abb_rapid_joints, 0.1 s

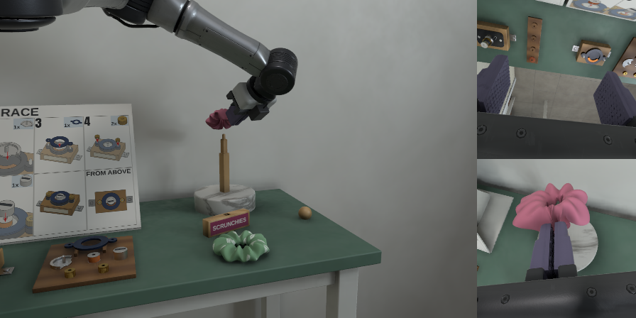R joints 104 15 115 90 119 97 -131, 506 -592 233, 75 34 -57, 41 -91 0, 2. L joints 95 31 -79 113 99 -100 83, 446 87 332, 0 0 -100, 0 -100 0, 94. Torso joints 390. Camera -355 -331 298, 94 -30 -18, -30 -95 -1
T_ROB_R: MoveAbsJ [103.5,15.0,115.3,89.8,119.3,97.1,-131.4], vmax, fine, tool0;
T_ROB_R: g_MoveTo 2.1;
T_ROB_L: MoveAbsJ [94.8,30.9,-79.4,112.6,99.0,-100.4,82.9], vmax, fine, tool0;
T_ROB_L: g_MoveTo 94.0;
Set_torso [389.8];

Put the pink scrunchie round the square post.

T_ROB_R: MoveAbsJ [103.3,15.1,115.4,89.8,119.4,97.1,-131.6], vmax, fine, tool0;
T_ROB_R: g_MoveTo 0.0;
